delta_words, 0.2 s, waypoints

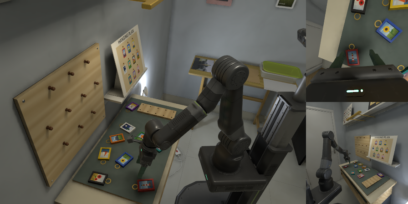R -13 849 642, -27 95 -15, -9 13 99, 77. Base. Camera 953, 3 59 81, 100 -6 0

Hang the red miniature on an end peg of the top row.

R right 14 down 21 near 18 tipaway 4 ccw 2 tipright 8
